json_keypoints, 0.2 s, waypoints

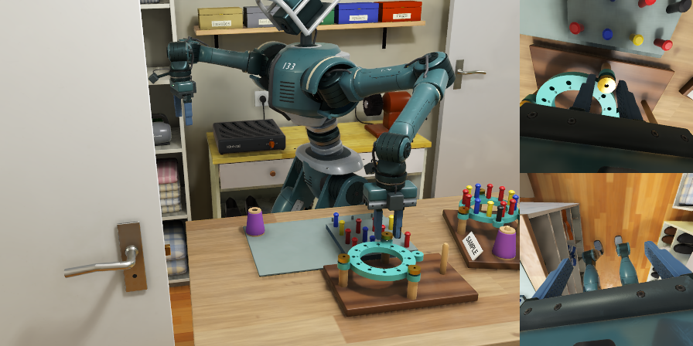R 437 -73 240, 0 0 -100, 0 -100 0, 110. L 167 660 99, 0 0 -100, -96 29 0, 33. Base. Camera 859 1546 673, -36 -86 -36, -92 40 -3
{"right": {"points": [437.2, -72.8, 360.0, 437.1, -7.7, 240.0, 437.1, -137.7, 239.9]}, "left": {"points": [167.1, 659.3, 219.3, 141.7, 667.2, 99.4, 192.1, 651.9, 99.3]}, "base": [0.0, 0.0, 0.000]}

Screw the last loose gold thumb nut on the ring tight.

{"right": {"points": [437.2, -72.8, 359.9, 437.2, -7.7, 240.0, 437.1, -137.7, 239.8]}, "left": {"points": [168.1, 659.0, 219.3, 142.1, 653.9, 99.4, 193.6, 664.4, 99.3]}}
